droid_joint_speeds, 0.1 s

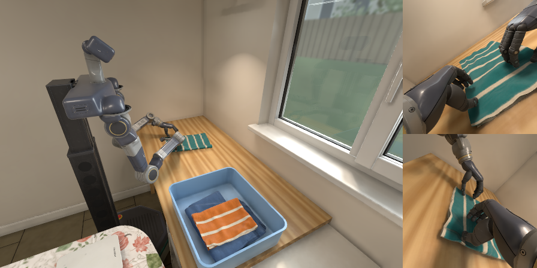R joints 3 19 -40 84 49 -55 -42, 423 126 823, 4 31 -95, 31 90 31, 35, tips 15 23 124, 21 72 126, 4 72 125, -13 73 122, -28 75 109. L joints 9 0 29 99 50 -73 -54, 451 286 824, 25 -25 -93, -92 23 -31, 36, tips 15 -22 125, 21 -72 125, 4 -73 125, -13 -72 122, -28 -75 109. Torso joints 593. Base. Camera 101 -1023 1542, 37 81 -46, 91 -42 0

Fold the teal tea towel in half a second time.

[0.06, 0.00, 0.00, 0.01, 0.22, -0.19, -0.23, 0.61, 0.005, -0.010, 0.006, 0.000, 0.000, 0.000, 0.000, 0.000, 0.000, 0.000, 0.000, 0.000, 0.000, 0.000, 0.000, 0.01, -0.38, -0.03, 0.29, 0.10, 0.19, 0.20, 0.57, 0.000, 0.000, 0.000, 0.000, 0.000, 0.000, 0.000, 0.000, 0.000, 0.000, 0.000, 0.000, 0.000, 0.000, 0.000, 0.000, 0.000, 0.000, 0.00]
